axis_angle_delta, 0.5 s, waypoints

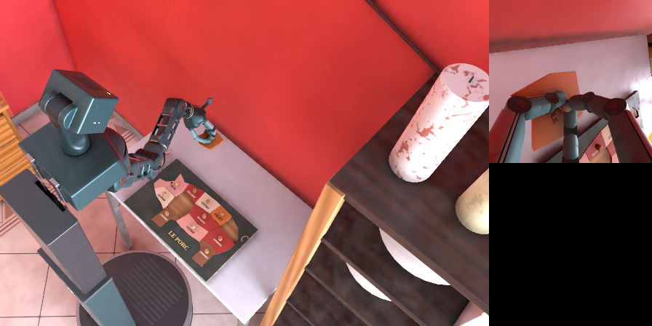R 594 104 110, 22 -60 -77, -68 -65 32, 8, tips 0 -15 152, 5 3 147, -14 8 152. Base. Camera -202 -645 1736, 42 30 -86, 68 -73 8

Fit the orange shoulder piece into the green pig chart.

position: -2.9 -2.5 -0.4; rotation: 0.00 0.00 1.00 11.5; gripper: 0.0; thumb: -0.1 1.1 -0.5; index: -0.2 0.0 0.0; middle: 1.2 -0.9 -0.7
base: 0.0 0.0 0.0
